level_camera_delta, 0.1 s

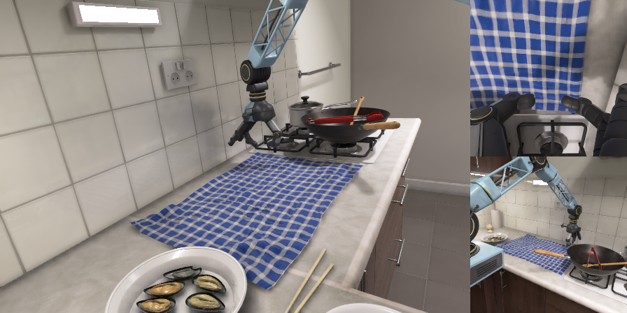R 63 324 1077, -1 100 2, -80 -2 60, 45, tips 0 -35 158, 30 125 157, 0 32 160, -30 125 157. Camera 390, -4 31 95, 99 12 0

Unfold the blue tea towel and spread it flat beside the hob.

R504513546500498500500t500500500i500500500m500500500r500500500
